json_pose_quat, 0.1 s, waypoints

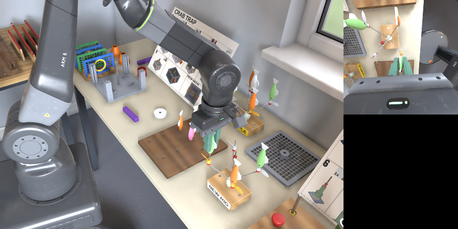R 481 -112 958, 0 0 -100, -97 -25 0, 13. Base. Camera 168 -626 1548, 28 72 -64, 93 -36 1
{"arm": {"position": [0.481, -0.112, 0.958], "rotation": [0.002, 0.790, -0.613, 0.000], "gripper": 0.013}, "base": [0.000, 0.000, 0.000]}

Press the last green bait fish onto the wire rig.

{"arm": {"position": [0.481, -0.112, 0.957], "gripper": 0.000}}
